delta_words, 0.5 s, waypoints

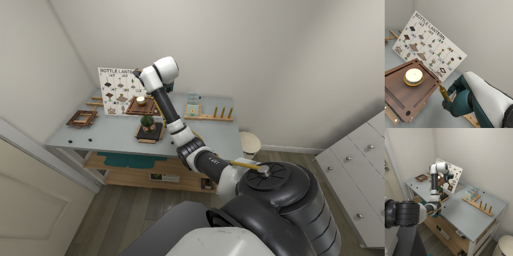R -131 423 559, -9 100 -3, -19 1 98, 2, tips 15 35 124, 16 58 125, 7 44 63, -10 42 56, -22 41 51. Base. Head -41 46. Camera 1401, 3 75 66, 100 -4 0

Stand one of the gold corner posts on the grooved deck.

R left 84 up 46 away 35 tipnear 4 cw 1 tipleft 23 close 2t501511496i502490496m500500500r500500500l501499501 B500500500
